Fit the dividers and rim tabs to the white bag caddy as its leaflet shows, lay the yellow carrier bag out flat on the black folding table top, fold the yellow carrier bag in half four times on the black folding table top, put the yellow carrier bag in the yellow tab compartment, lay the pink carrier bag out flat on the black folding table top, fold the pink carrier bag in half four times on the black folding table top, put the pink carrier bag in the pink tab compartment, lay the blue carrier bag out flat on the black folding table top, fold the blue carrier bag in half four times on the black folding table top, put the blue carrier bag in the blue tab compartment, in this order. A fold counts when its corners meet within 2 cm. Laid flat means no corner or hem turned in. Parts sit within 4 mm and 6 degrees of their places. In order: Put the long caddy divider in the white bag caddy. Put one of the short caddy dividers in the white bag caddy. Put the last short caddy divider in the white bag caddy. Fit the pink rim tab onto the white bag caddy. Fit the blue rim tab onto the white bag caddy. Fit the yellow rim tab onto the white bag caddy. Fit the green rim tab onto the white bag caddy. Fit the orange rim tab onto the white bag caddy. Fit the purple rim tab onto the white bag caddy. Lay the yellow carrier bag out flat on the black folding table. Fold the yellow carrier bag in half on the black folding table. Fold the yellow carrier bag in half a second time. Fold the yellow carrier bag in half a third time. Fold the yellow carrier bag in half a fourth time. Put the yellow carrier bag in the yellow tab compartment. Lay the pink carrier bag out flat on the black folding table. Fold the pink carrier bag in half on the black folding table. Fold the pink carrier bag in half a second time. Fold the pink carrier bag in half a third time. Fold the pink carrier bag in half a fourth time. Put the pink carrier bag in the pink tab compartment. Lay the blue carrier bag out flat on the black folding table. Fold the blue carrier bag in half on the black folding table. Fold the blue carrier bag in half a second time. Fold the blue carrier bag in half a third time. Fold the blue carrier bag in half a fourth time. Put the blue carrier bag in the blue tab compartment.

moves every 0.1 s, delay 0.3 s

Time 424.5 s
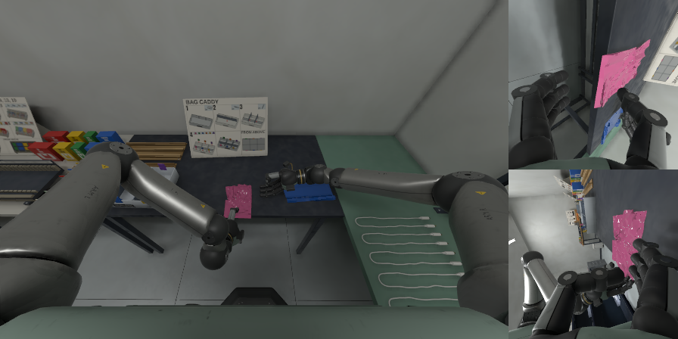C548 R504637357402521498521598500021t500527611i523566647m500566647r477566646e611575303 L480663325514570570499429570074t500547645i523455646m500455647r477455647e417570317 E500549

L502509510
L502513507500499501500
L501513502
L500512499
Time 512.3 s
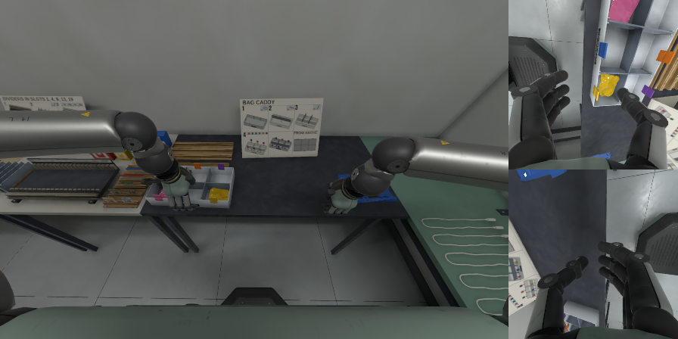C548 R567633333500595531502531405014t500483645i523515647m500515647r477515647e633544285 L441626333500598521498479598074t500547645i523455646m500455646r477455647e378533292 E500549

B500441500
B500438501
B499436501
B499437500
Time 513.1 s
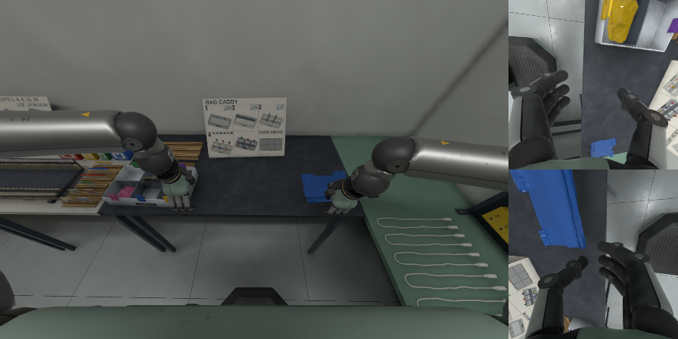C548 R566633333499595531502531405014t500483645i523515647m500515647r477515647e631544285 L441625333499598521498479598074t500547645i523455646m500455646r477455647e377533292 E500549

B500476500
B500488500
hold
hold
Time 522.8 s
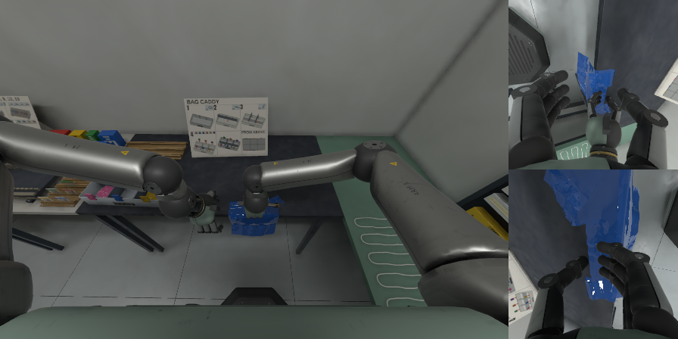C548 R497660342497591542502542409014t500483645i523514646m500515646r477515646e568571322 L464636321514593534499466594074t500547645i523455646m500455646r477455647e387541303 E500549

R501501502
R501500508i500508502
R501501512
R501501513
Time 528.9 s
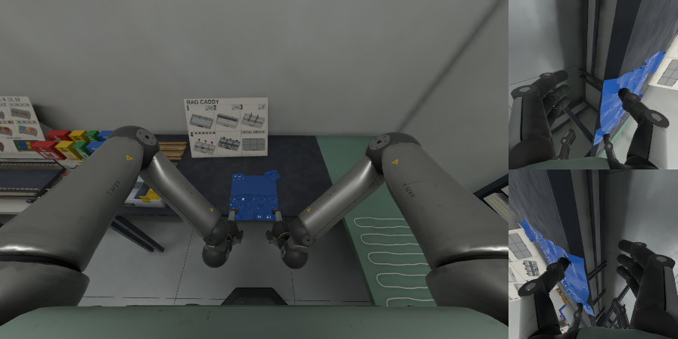C548 R519671329485569570500571430075t500452645i523545647m500545646r477545647e576565322 L479672328513570571499429570076t500549645i523455646m500455646r477455647e431562322 E500549

Rt500504500 Lt500495501
R499502500 Lt500494501
R498502500 L498501499t500493501e492499499
R496502499t500506501 L496501499e480500498
R495502497 L495501497e475502496
R496502496t500507501 L496501496t500492500e479503496
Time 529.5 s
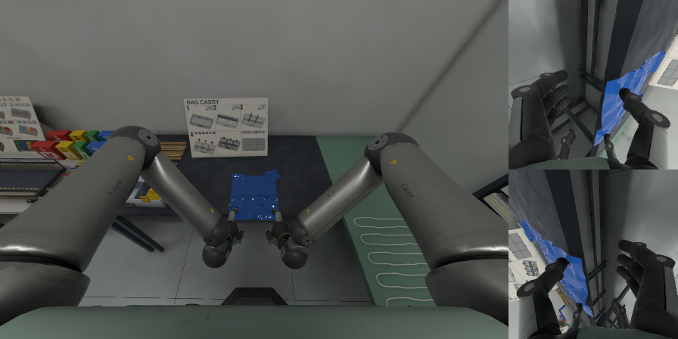C548 R519672329485569571500572430077t500450644i523545647m500545646r477545647e575565323 L479672329513569571499429570078t500550645i523455646m500455646r477455647e432562322 E500549

Rt500509501 Lt500491500e489501498
L499501498
Rt500510500 Lt500491500
Rt500511500 Lt500491500
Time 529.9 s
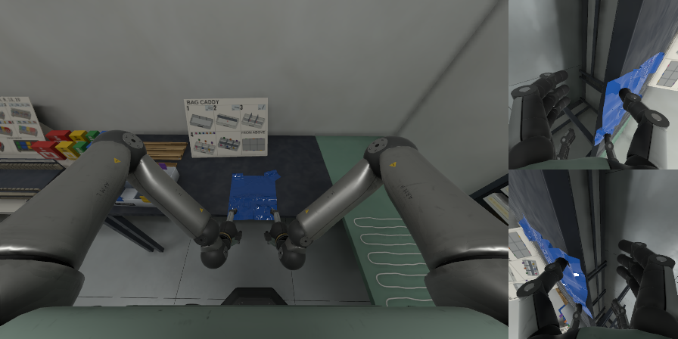C548 R517672329485569571500572430078t500449645i523545647m500545646r477545647e576568322 L478672328513569571499429570077t500550645i523455646m500455646r477455647e422564320 E500549

R500500500t500506500i500498500m500497500r500498500 L500500500t500495500i500502500m500502500r500502500
R501492506t500503500i500494500m500494500r500494500 L501492507t500498500i500506500m500506500r500506500
R503485514t500501500i500491500m500491500r500491500 L502484514t500499500i500509500m500509500r500509500
R502486519i500489500m500489500r500489500 L502486519i500511500m500511500r500511500
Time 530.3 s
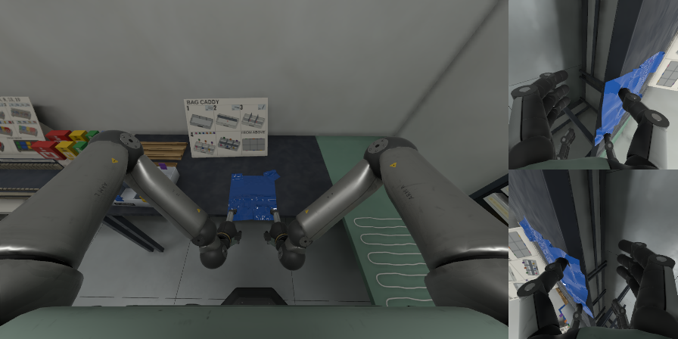C548 R517672329485569571500572430078t500449645i523545647m500545646r477545647e576568322 L477672328513569571499429570077t500549645i523455646m500455646r477455647e421564320 E500549

R501491517i500488500m500488500r500488500 L501492517i500512500m500512500r500512500
R500494508i500488500m500488500r500488500 L501494508i500512500m500512500r500512500
R500495499i500488500m500488500r500488500 L500495499i500512500m500512500r500512500
R500496495i500488500m500488500r500488500 L500495495i500512500m500512500r500512500
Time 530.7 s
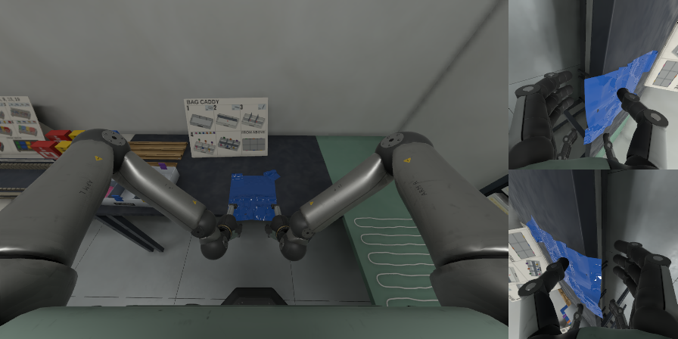C548 R518667334485570570500571430067t500452645i523538647m500537646r477538647e581563321 L478667333513570570499429571067t500547645i523462646m500463646r477463647e415562318 E500549

R500495495i500501500m500489500r500488500 L500495495i500512500m500512500r500512500
R499495495t500505500i500499499m500501500r500500499 L500495495t500498500i500499500m500499500r500499500
R499496495t500507500i500500499m500503499r500502499 L500496496t500494500i500499499m500497499r500498499
R500498496t500510500i500495499m500501499r500501499 L500499496t500489500i500501499m500500499r500500499
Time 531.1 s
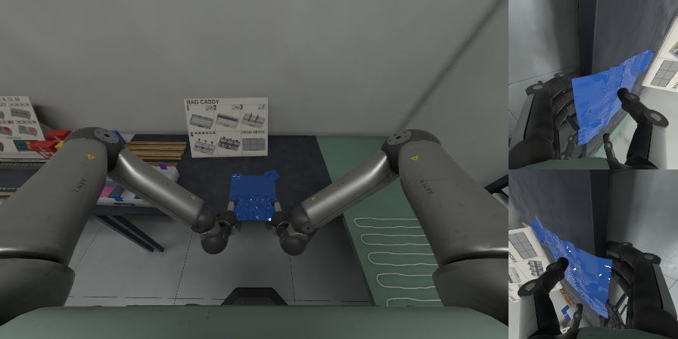C548 R518665335485570570501571429056t500452645i523527647m500525646r477525647e583562321 L478666335513570570500429571055t500547645i523474647m500475647r477475647e413561318 E500549

R500500497t500509500 L500500496r500503499
R500500497t500501500i500500501m500500501r500500501 Lt500499500i500501500m500500501r500501500
Rt500502500i500498501m500497501r500497501 L501499498t500499500i500503501m500502501r500503501
Rt500504500i500496501m500497501r500497501 Lt500497500i500504501m500503501r500503501
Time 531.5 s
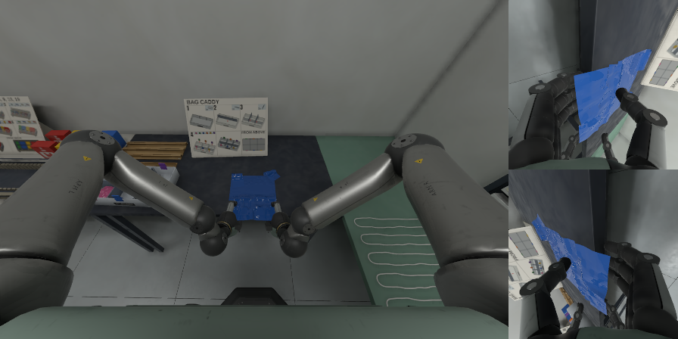C548 R518664334485570570501571429049t500456645i523525646m500522646r477521646e585564320 L478664334513570570499429571049t500545645i523477646m500478646r477478646e411562317 E500549

Rt500508500i500495500m500495500r500495500 L500499499t500492500m500505500r500504500
Rt500511500i500494500m500495500r500495500 Lt500489500i500505500m500505500r500504500
Rt500512500i500495500 Lt500488500
Rt500512500r500498500 Lt500488500
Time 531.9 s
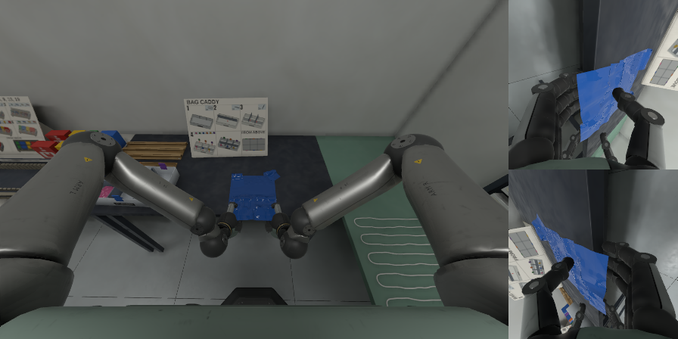C548 R518664333485570570501571430042t500460645i523522647m500520647r477520647e585564320 L478664333513570570499429571042t500539645i523480647m500480647r477481646e411563317 E500549

Rt500512500 Lt500496501i500503500m500503500r500502500
Rt500508499i500498499m500498499r500499499 Lt500497501i500503500m500503500r500502500
Rt500511496i500493497m500493498r500494498 Lt500497501m500503500r500502500
Rt500516493i500487496m500488496r500487496 Lt500496501i500502500m500504500r500502501
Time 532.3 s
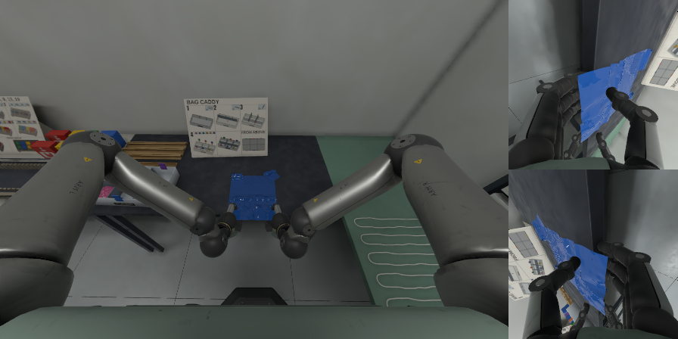C548 R518664333485570570501571429027t500471645i523516647m500515647r477515647e585564320 L478664333513570570499429571026t500529645i523485647m500485647r477485647e411563317 E500549

R500499499t500509496i500490497m500491498r500491498 Lt500495500i500504499m500504499r500503500
Rt500501500i500494499m500497500r500496500 Lt500495500i500505498m500504499r500503500
Rt500495505i500504501m500509503r500509503 Lt500494500i500505498m500504499
Rt500494505i500505501m500511503 Lt500494499i500505498
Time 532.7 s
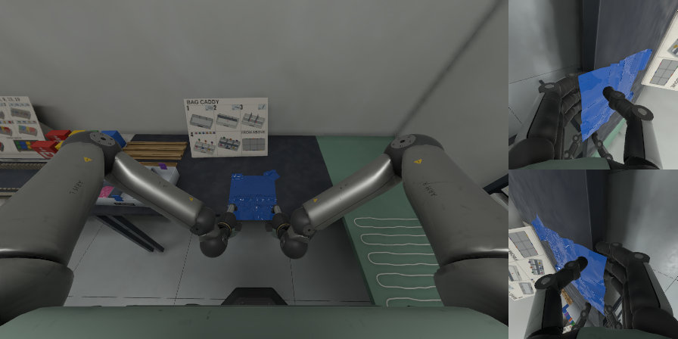C548 R518664333485570570501571429007t500485642i523513646m500509645r477510645e585564320 L478664333513570570499429571018t500524646i523487647m500488647r477487647e411563317 E500549

Rt500497503i500506501m500509502 Lt500494499m500503499
Rm500503501 Lt500494499m500504499
Ri500501500 Lt500494499m500505498
Ri500499500m500499500 Lt500494499i500503499
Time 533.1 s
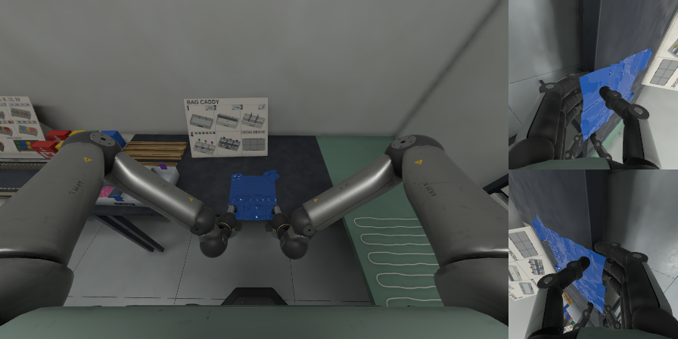C548 R518664333485570570500571429006t500486643i523512646m500510646r477509646e585565320 L478664333513570570499429571009t500519646i523489647m500492646r477490647e411563317 E500549

Lt500495499m500505498
Rt500507500i500495500m500493499r500496500 Li500501500
Rt500508499i500496500m500491498 Lm500505498
hold
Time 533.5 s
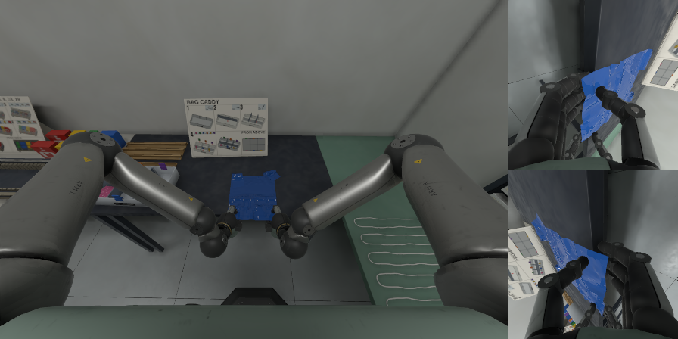C548 R518664333485570570501571430014t500484645i523516647m500515647r477514647e585564320 L478664332513570570499430571002t500512645i523490646m500493646r477490647e411563317 E500549

Ri500495499
Ri500494499m500494499
Ri500492498m500492498
Ri500492497m500490497
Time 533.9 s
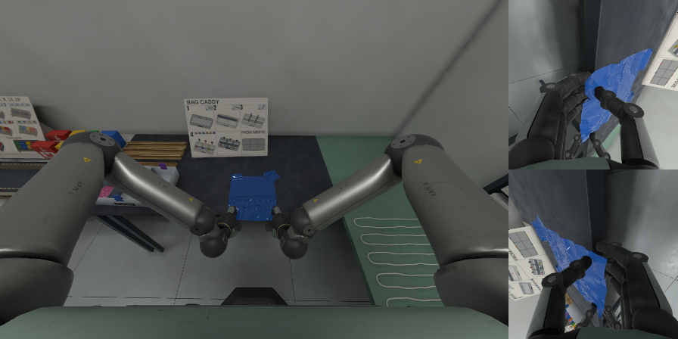C548 R518664333485570570501571429002t500490645i523513647m500509646r477511647e585564320 L478664332513570570499430571000t500510645i523489646m500493646r477490647e411563317 E500549

Ri500492496m500489496
Rm500489495
Ri500495497m500490495
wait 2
R498488504498500500500 L502489503498500500500
